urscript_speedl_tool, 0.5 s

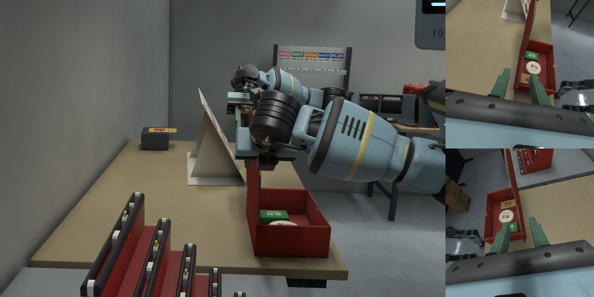R 77 253 1262, 2 57 -82, -100 0 -3, 36. L 85 253 916, -2 58 82, 100 0 3, 37. Base. Camera 484, 1 24 97, 100 -4 0

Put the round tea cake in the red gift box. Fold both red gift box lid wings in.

speedl(in_tool([-0.096, 0.000, 0.085, 0.00, -0.01, 0.02]), a=5) # right
rq_move(170) # right
speedl(in_tool([-0.093, 0.002, 0.088, -0.01, 0.00, 0.01]), a=5) # left
rq_move(169) # left
set_base([0.000, 0.000, 0.000])
